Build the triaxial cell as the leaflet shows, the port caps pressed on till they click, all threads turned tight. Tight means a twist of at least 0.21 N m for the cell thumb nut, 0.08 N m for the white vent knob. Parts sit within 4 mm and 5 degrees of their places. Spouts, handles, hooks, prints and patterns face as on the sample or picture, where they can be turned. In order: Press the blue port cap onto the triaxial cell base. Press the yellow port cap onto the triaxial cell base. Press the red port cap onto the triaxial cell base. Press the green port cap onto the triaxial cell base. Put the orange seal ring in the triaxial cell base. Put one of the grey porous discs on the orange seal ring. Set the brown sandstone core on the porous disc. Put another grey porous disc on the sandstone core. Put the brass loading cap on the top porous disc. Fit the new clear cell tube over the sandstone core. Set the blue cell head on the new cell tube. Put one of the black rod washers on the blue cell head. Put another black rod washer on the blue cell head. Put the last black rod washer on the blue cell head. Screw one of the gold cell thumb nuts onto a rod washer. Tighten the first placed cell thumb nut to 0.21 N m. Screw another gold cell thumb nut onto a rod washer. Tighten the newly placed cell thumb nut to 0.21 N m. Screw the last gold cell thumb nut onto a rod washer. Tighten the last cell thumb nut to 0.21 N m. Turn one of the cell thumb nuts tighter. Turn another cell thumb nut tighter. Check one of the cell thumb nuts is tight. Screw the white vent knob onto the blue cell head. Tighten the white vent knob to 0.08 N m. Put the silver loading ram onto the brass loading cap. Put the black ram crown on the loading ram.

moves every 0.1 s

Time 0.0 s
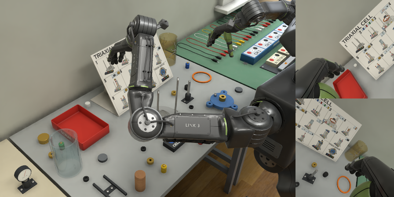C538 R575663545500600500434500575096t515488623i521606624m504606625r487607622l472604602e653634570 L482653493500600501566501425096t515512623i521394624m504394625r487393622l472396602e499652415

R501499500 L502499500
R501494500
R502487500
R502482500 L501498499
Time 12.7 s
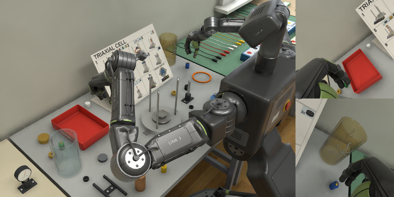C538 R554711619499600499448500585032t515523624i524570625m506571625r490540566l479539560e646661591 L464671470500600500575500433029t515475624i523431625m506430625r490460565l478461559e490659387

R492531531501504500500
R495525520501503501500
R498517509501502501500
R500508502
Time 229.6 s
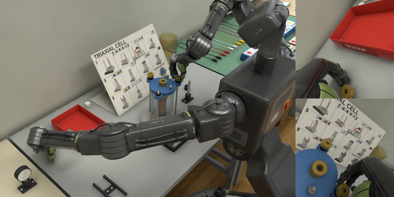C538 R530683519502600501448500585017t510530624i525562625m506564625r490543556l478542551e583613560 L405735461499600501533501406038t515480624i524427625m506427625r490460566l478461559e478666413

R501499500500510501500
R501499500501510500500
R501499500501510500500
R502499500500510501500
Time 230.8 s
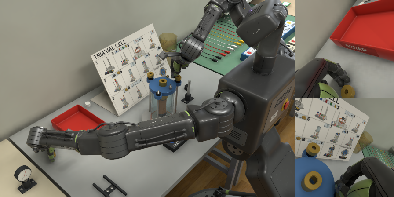C538 R529684520501600501475499597000t530553616i523556625m507560625r490543556l478542551e578613555 L405735461499600501533501406038t515480624i524427625m506427625r490460566l478461559e478665412

R505499496500506500500
R506499495500504499500i498482492
Rt491514493i498481493m498483492
R505500495499500499500i497481492m498482491
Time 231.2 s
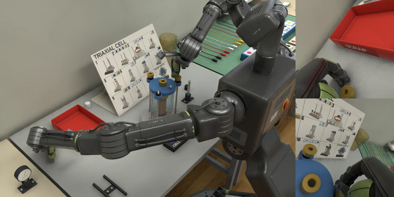C538 R529683520501600502481498598000t530553617i524557626m508559625r490543556l478542551e578613553 L405735461499600501533501406038t515480624i524427625m506427625r490460566l478461559e478665412

Rt490515492
R505500494i497480492m496481491
R503498498500500500500
R503498497i501481492m496484492
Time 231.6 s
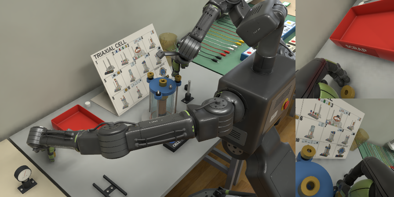C538 R528683521501600502482498598000t527555617i518554625m507555624r490543556l478542551e578613553 L405735461499600501533501406038t515480624i524427625m506427625r490460566l478461559e478665412

Rt493514492m497485492
Ri502481492
hold
hold
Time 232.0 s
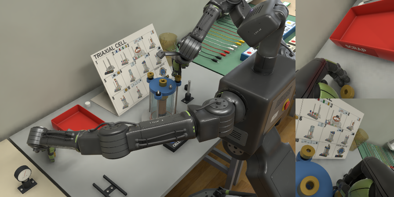C538 R529683521501600503482498598000t528556617i518555626m501552623r490543556l478542551e578613553 L405735461499600501533501406038t515480624i524427625m506427625r490460566l478461559e478666413

R501499499500500500500i501480491
R501499499t493513491
Ri500481492
Rt492513490
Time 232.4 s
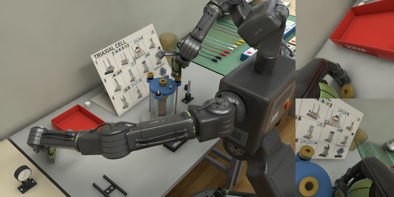C538 R529683522501600503482497598000t534553617i526553625m502551623r490543556l478542551e578613553 L405735461499600501533501406038t515480624i524427625m506427625r490460566l478461559e478666413

Rt490513490i495484493
R501499500500500500500t487516489i491489495
Ri494489495
Rt495511491i501487495
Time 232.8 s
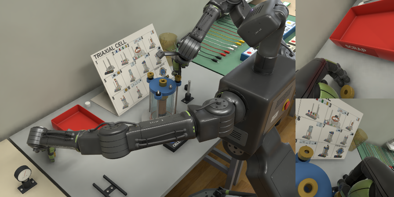C538 R529684523501600503483497598000t527556614i517551625m502549622r490543556l478542551e578613554 L405735461499600501533501406038t515480624i524427625m506427625r490460566l478461559e478666413

Rt495510492i501487496
Rt497509492i500487496
Rt496504495i501492497m503495496r500500501l500500501
Rt496486503i503506501m503507501r500498504l500500503
